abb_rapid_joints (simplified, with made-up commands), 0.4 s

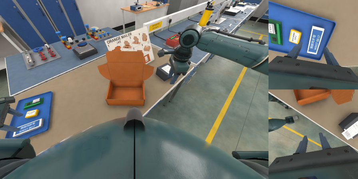R joints 85 46 -83 105 88 -94 -31, 451 -195 1014, 0 0 -100, 100 -2 -1, 40. L joints 105 106 -124 93 85 -70 -75, 266 605 884, 2 -1 -100, -90 -44 -2, 74. Torso joints 443. Base. Head 0 52. Camera 104 0 1363, 62 0 -79, 0 -100 0
T_ROB_R: MoveAbsJ [85.1,46.4,-82.9,105.0,88.0,-94.2,-30.6], v10, fine, tool0;
T_ROB_R: g_MoveTo 39.9;
T_ROB_L: MoveAbsJ [105.4,105.9,-123.6,92.7,85.3,-70.4,-75.0], v10, fine, tool0;
T_ROB_L: g_MoveTo 74.0;
Set_torso [442.5];
Set_base [0.0,0.0,0.0];
Set_head [0.1,52.0];

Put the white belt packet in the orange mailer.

T_ROB_R: MoveAbsJ [85.3,46.5,-82.8,105.1,88.2,-94.4,-30.5], v10, fine, tool0;
T_ROB_L: MoveAbsJ [93.8,99.3,-127.8,88.5,91.5,-55.3,-74.5], v150, fine, tool0;
T_ROB_L: g_MoveTo 68.6;
Set_torso [440.2];
Set_base [-0.1,-0.1,0.0];
